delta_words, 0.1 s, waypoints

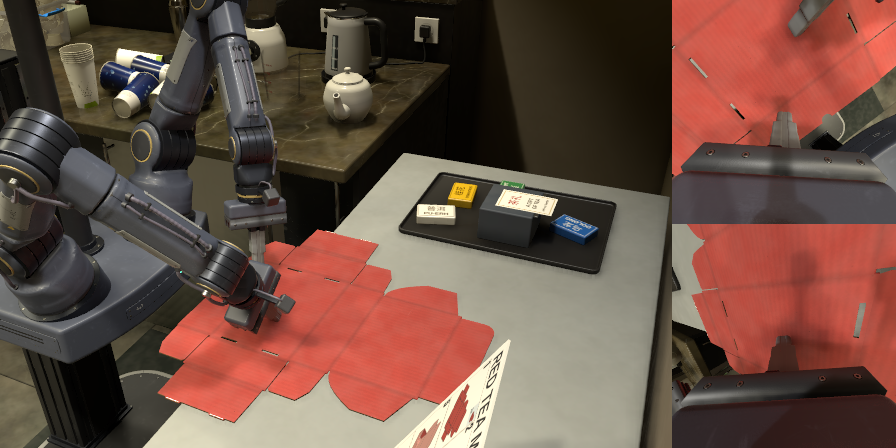R -136 781 993, 26 82 52, -37 58 -73, 0. L -174 749 1124, -1 97 -25, -92 -10 -37, 0. Base. Camera 796, -2 51 86, 100 3 0

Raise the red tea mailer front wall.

R down 8 tipaway 0 open 1 L left 32 near 6 tipaway 4 cw 14 tipright 11 B500499500
